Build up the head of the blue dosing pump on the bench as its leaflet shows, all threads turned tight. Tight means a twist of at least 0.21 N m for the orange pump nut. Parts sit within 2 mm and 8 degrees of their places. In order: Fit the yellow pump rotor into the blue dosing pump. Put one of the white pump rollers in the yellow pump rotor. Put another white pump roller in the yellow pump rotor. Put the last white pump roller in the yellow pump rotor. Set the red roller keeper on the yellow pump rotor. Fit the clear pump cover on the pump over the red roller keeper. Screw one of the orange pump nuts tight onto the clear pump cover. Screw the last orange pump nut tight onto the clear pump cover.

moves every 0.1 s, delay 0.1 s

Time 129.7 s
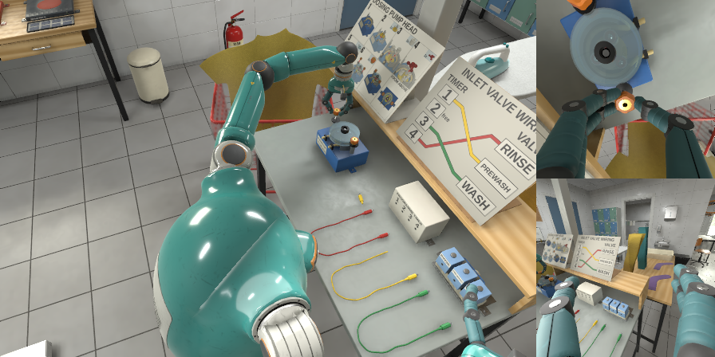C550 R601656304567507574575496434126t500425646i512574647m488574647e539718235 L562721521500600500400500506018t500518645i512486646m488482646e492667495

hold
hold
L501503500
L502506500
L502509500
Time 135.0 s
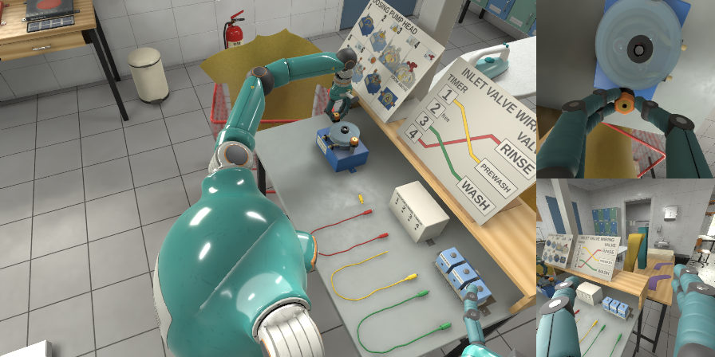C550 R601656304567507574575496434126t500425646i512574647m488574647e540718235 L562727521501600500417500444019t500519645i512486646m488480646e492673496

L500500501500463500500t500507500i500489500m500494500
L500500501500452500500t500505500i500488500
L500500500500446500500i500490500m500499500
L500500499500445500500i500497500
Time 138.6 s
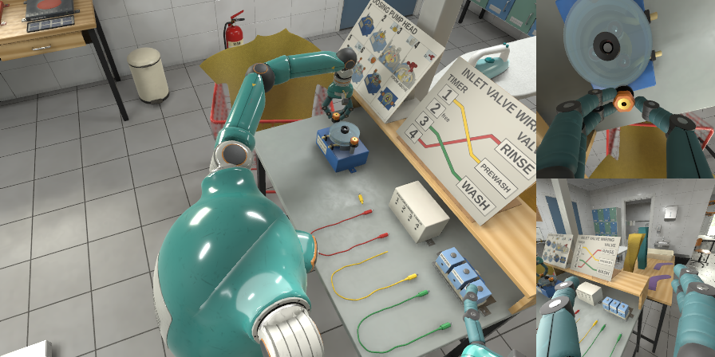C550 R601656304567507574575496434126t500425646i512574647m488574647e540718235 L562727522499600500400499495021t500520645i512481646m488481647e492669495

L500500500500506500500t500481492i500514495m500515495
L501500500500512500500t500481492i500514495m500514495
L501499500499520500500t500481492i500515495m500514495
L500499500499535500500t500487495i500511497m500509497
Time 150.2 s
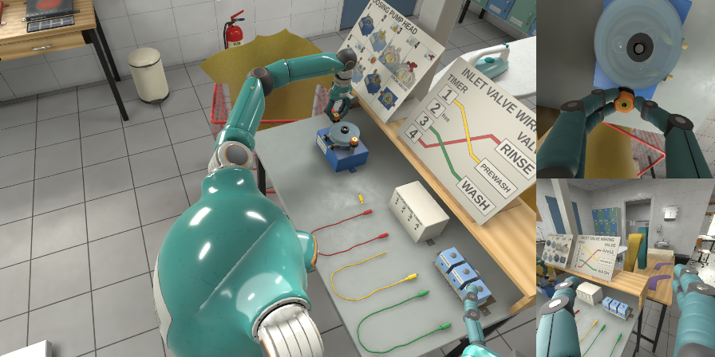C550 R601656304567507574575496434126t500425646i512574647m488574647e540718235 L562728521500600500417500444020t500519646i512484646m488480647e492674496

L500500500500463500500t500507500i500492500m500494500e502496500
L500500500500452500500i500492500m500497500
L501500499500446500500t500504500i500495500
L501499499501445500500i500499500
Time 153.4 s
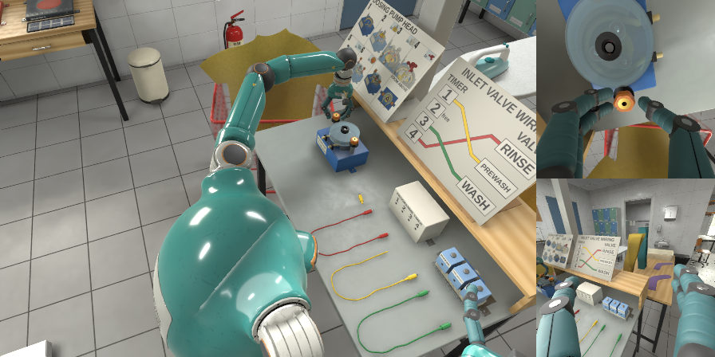C550 R601656304567507574575496434126t500425646i512574647m488574647e540718235 L562727522500600500400500492034t500526646i512475646m488475647e492669495

L500500500t500495500i500504500m500505500
L500500500500501500500t500489500i500511500m500511500
L500500501500502500500t500494498i500504499m500505499
L500500501500502500500t500497500i500502500m500503500
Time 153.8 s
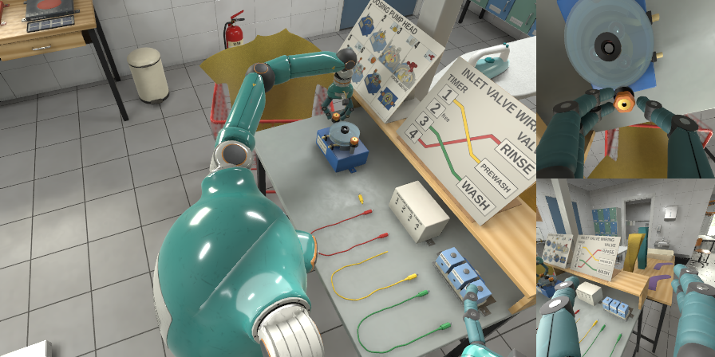C550 R601656304567507574575496434126t500425646i512574647m488574647e540718235 L562728522500600500400500493026t500522646i512478647m488479647e492669495

L500500500501503500500t500497499i500502500m500502499
L501500500500504500500t500489497i500508498m500509498
L501500500500506500500t500481492i500514495m500515495
L500500500500512500500t500478491i500516494m500516494
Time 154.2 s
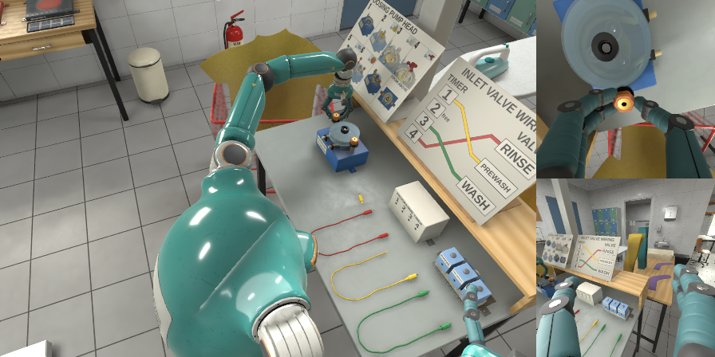C550 R601656304567507574575496434126t500425646i512574647m488574647e540718235 L562728522500600500400500498020t500519645i512481646m488483646e492669495

L500499500500520499500
L500499500500534500500t500480491i500516494
L501499500500548500500
L501500500499554500500
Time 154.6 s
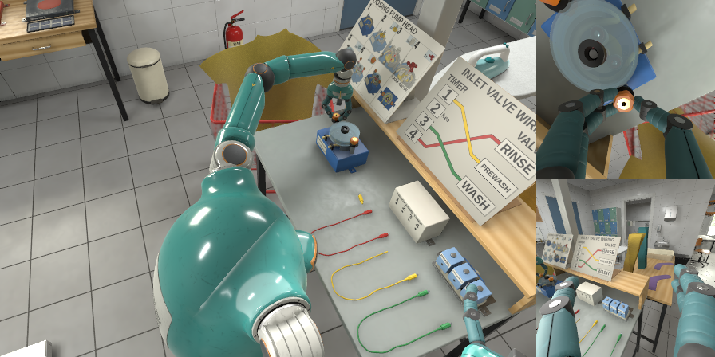C550 R601656304567507574575496434126t500425646i512574647m488574647e540718235 L562728522500600501405500530017t500517645i512482646m488484646e492670495

L501500500499554500500
L501499500500554501500
L501499499500555501500
L500500499500555500500
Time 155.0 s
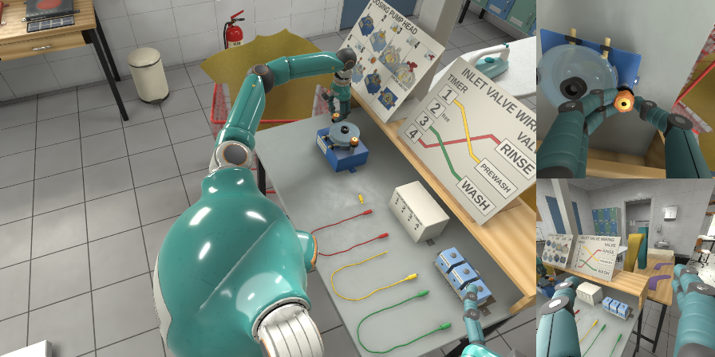C550 R601656304567507574575496434126t500425646i512574647m488574647e540718235 L562728522500600500456500590017t500517645i512482646m488484646e492671495

L500500499499555500500
L500500499500555501500e502499500
L500500499500555501500
L500499499499555500500
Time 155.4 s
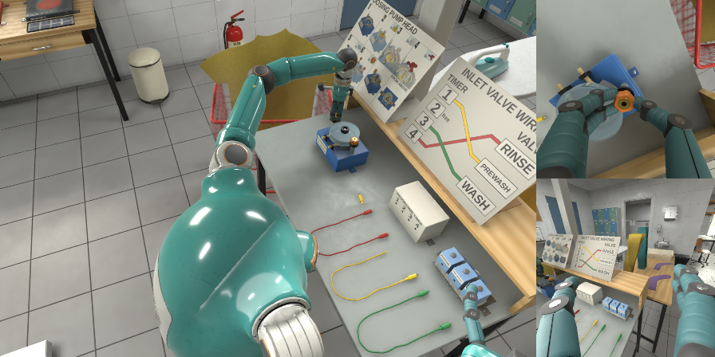C550 R601656304567507574575496434126t500425646i512574647m488574647e540718235 L562728522500600501537500593016t500517645i512482646m488484646e493671496

L500500500499555500500
L499500500500555500500
L499500500500555500500
L499500500500554500500
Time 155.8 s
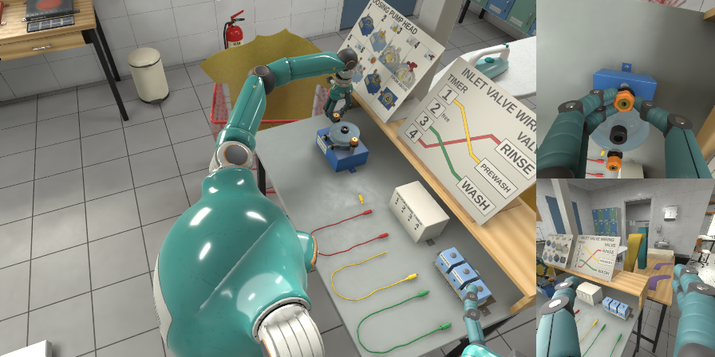C550 R601656304567507574575496434126t500425646i512574647m488574647e540718235 L563728522500600500594500535016t500517645i512482646m488485646e493672496

L499500500500554500500
L499500500500555501500e499498499
L499500500500555501500
L499500501500555500500
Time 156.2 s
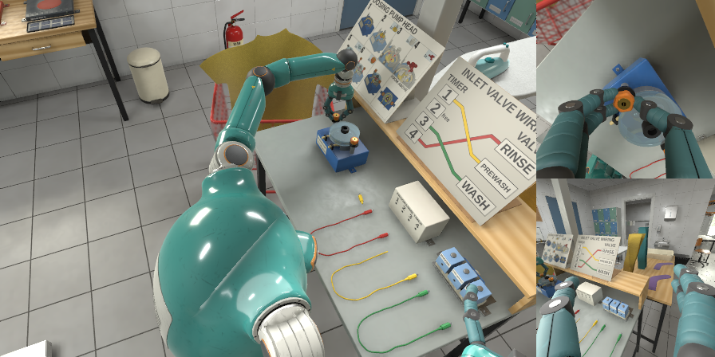C550 R601656304567507574575496434126t500425646i512574647m488574647e540718235 L563728521500600500589500455016t500517645i512482646m488485646e492672496

L499500501500555500500
L500500501500554500500
L500500501500554501500
L500500501500555500500
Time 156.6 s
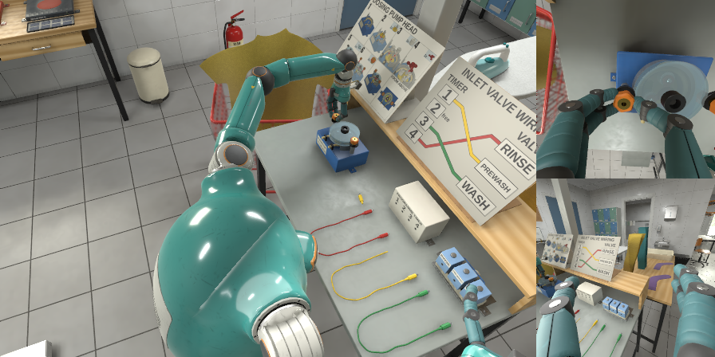C550 R601656304567507574575496434126t500425646i512574647m488574647e540718235 L562728521500600501528500404016t500517645i512482646m488485646e492673496

L500500501499555500500
L500500501499555500500
L500500501500553500500
L501500501500544500500e499497499
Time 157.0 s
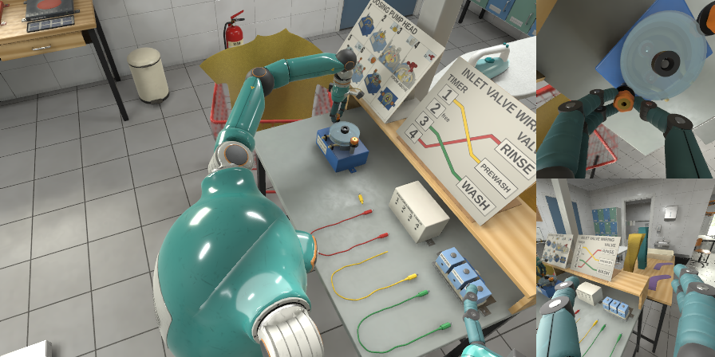C550 R601656304567507574575496434126t500425646i512574647m488574647e540718235 L562728521500600500448500415016t500517645i512482646m488485646e492674496

L501500501500532500500
L501500500500517500500
hold
hold
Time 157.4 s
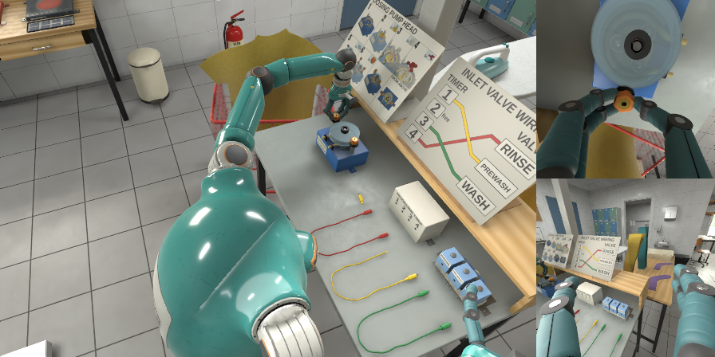C550 R601656304567507574575496434126t500425646i512574647m488574647e540718235 L562728522500600501414500449016t500517645i512482646m488485646e491673496

L501500500500498500500t500485494i500513496m500511496
L501500500500497500500t500495498i500504499m500504499
L501500500500495500500t500501500i500499500m500499500
L501500500500492500500t500502500i500498500m500498500
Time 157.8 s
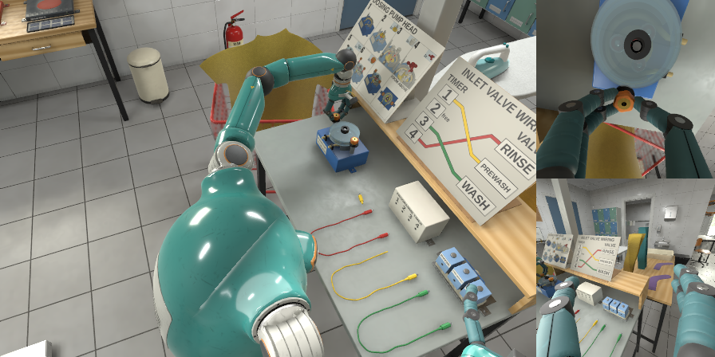C550 R601656304567507574575496434126t500425646i512574647m488574647e540718235 L562728522500600501414500448017t500518645i512482646m488484646e491673496

L501500500500485500500t500502500i500496500m500497500
L501500499500476500500t500503500i500495500m500496500
L501500499500463500500t500506500i500495500m500493500
L501500499500452500500t500506500
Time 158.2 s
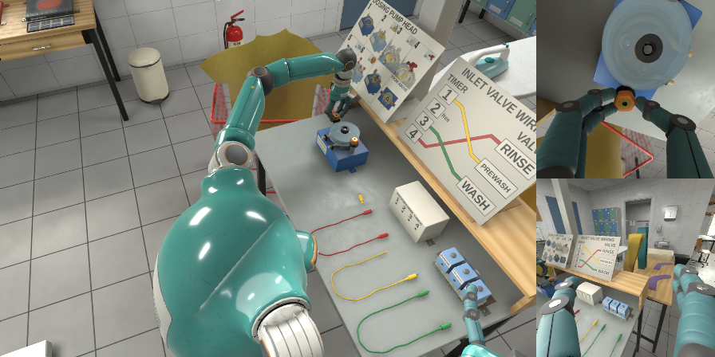C550 R601656304567507574575496434126t500425646i512574647m488574647e540718235 L562728522500600500429500430025t500522646i512479646m488481646e492673496

L500500500500447500500t500504500
L500500500501446499500t500501500
L500500500501446500500
L500500500500446500500
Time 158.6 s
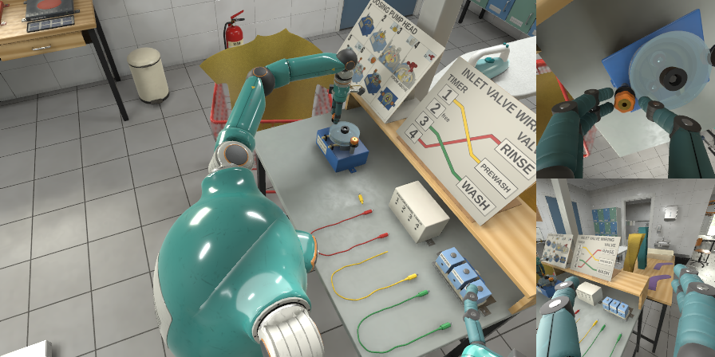C550 R601656304567507574575496434126t500425646i512574647m488574647e540718235 L562728521500600500497500400034t500527646i512475646m488476646e492673496

L501500500500447500500
L501500501501447500500e501496499
L501500501501446500500
L500499501501446499500
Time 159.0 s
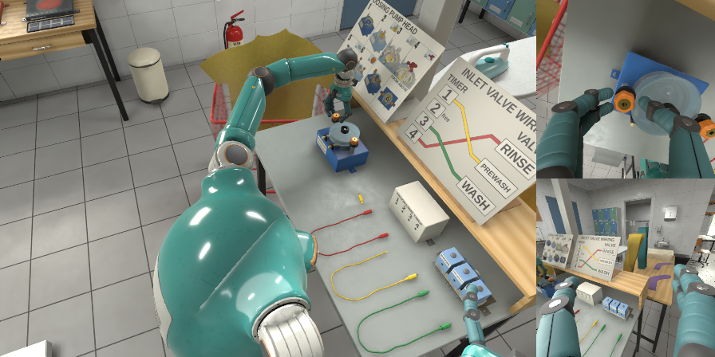C550 R601656304567507574575496434126t500425646i512574647m488574647e540718235 L562728521500600500570500429034t500526646i512475646m488476646e493672496

L500500500500446499500
L500500501500446500500
L500500501500446500500
L500500500501446500500
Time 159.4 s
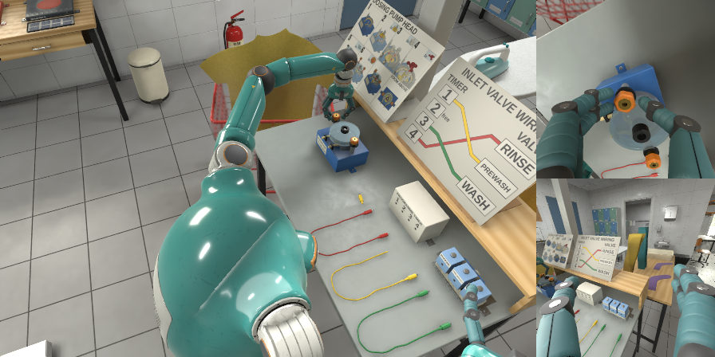C550 R601656304567507574575496434126t500425646i512574647m488574647e540718235 L562728522500600500600500503034t500526646i512475646m488476646e493672496

L500500500501446500500
L500500501500446500500e500496499
L500500501500446500500
L499500500500446500500
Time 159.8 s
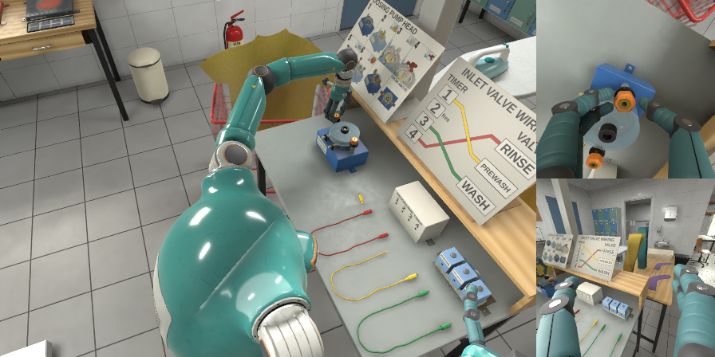C550 R601656304567507574575496434126t500425646i512574647m488574647e540718235 L562728522500600500566500575034t500526646i512475646m488476646e493671495

L499500500501446500500
L499500500501446500500
L499500500500447499500
L499500500500449499500
